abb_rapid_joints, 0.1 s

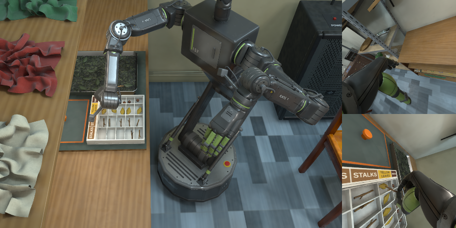R joints 94 10 -122 63 -85 112 -52, 487 -202 81, -43 -12 -89, 4 -99 11, 0, tips 17 37 106, 19 53 108, 6 44 66, -10 41 60, -21 40 54. L joints 113 71 -76 101 86 -92 29, 463 376 384, 0 0 -100, -100 0 0, 96, tips 15 12 123, 21 -106 124, 4 -106 125, -13 -107 122, -28 -104 102. Torso joints 443. Base. Camera 1019 697 1231, -47 -44 -77, -72 69 5
T_ROB_R: MoveAbsJ [94.1,10.2,-122.5,63.0,-85.4,111.6,-52.2], vmax, fine, tool0;
T_ROB_R: g_MoveTo 0.0;
T_ROB_R: Set_thumb [17.2,36.8,106.0];
T_ROB_R: Set_index [19.0,52.7,107.8];
T_ROB_R: Set_middle [6.4,43.7,66.4];
T_ROB_R: Set_ring [-9.7,41.4,59.6];
T_ROB_R: Set_little [-21.2,40.2,54.3];
T_ROB_L: MoveAbsJ [113.3,71.2,-75.5,100.7,85.9,-92.3,28.9], vmax, fine, tool0;
T_ROB_L: g_MoveTo 96.0;
T_ROB_L: Set_thumb [15.1,12.0,123.1];
T_ROB_L: Set_index [21.1,-105.7,124.2];
T_ROB_L: Set_middle [4.0,-106.2,125.3];
T_ROB_L: Set_ring [-12.5,-106.9,121.5];
T_ROB_L: Set_little [-28.1,-104.4,102.2];
Set_torso [442.6];
Set_base [0.0,0.0,0.0];

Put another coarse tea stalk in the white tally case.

T_ROB_R: MoveAbsJ [94.4,5.4,-124.5,61.5,-92.2,108.2,-64.5], vmax, fine, tool0;
T_ROB_R: Set_thumb [17.7,38.8,104.7];
T_ROB_R: Set_index [19.5,50.7,106.3];
T_ROB_R: Set_middle [6.3,43.7,66.8];
T_ROB_R: Set_ring [-9.8,41.5,59.2];
T_ROB_R: Set_little [-21.0,39.7,54.7];
T_ROB_L: MoveAbsJ [113.3,71.1,-75.5,100.8,85.9,-92.3,29.0], vmax, fine, tool0;
Set_base [0.0,0.2,0.0];
